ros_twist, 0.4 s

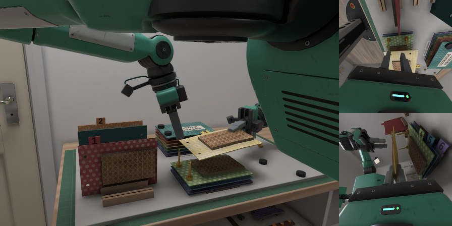R 469 -64 968, -45 89 -8, 2 -8 -100, 11. L 434 127 1002, -9 -29 -95, 95 -30 0, 28. Base. Camera -116 355 1211, 91 -33 -26, -34 -94 2

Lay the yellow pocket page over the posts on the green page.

right_twist: {linear: {x: -0.011, y: 0.001, z: -0.004}, angular: {x: 0.00, y: 0.05, z: 0.00}}
right_gripper: {position: 0.008}
left_twist: {linear: {x: 0.000, y: 0.000, z: 0.000}, angular: {x: 0.00, y: 0.00, z: 0.00}}
left_gripper: {position: 0.028}
cmd_vel: {linear: {x: 0.000, y: 0.000}, angular: {z: 0.000}}
